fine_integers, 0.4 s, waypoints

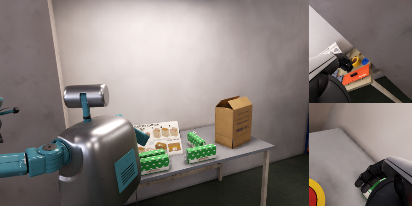R 371 -623 895, 5 7 -100, 81 -59 0, 50, tips 15 14 124, 24 79 125, 7 79 125. L 385 240 1283, 8 -3 -100, -94 34 -9, 96, tips 15 36 107, 21 -130 107, 4 -131 108. Base. Camera -661 779 1607, 40 -89 -21, -92 -40 -5
37143,-62256,89545,-27633,-14072,-1201,5030,1543,1377,12418,2371,7918,12542,652,7896,12508,38540,24041,128254,-17689,25337,-1108,9600,1472,3595,10657,2097,-13005,10713,429,-13082,10846,0,0,0

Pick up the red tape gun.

36918,-62196,79128,-27691,-13947,-1199,5011,1547,1446,12448,2359,7882,12538,655,7936,12505,38542,24040,128242,-17690,25338,-1104,9600,1417,3594,10650,2101,-13002,10719,423,-13079,10853,-9,-11,0
